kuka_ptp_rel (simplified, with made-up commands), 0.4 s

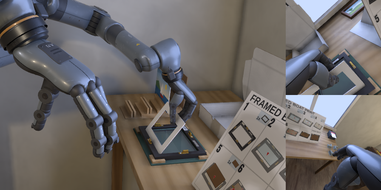R joints 37 92 -22 113 -101 70 -145, 528 -274 341, 0 0 -100, 100 0 0, 96, tips 17 -13 122, 29 106 123, 6 107 125, -18 107 121. L joints 21 70 -38 113 47 -76 77, 528 339 103, -24 -16 -96, -80 -52 29, 1, tips 17 -36 123, 24 -54 124, 6 -53 125, -13 -53 121. Torso joints 750. Base. Camera 788 -700 587, -32 88 -35, 93 36 5

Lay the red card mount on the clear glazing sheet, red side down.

L: PTP_REL {A1 -1.08, A2 -3.81, A3 -3.58, A4 -4.51, A5 -9.54, A6 4.24, A7 3.17}
L: GRIP(27.5)
L: SET_thumb({thumb_x -0.2, thumb_y 16.2, thumb_z 0.3})
L: SET_index({index_x 1.3, index_y -15.7, index_z 0.0})
L: SET_middle({middle_x 0.0, middle_y -16.9, middle_z -0.9})
L: SET_ring({ring_x -1.8, ring_y -17.7, ring_z -0.2})
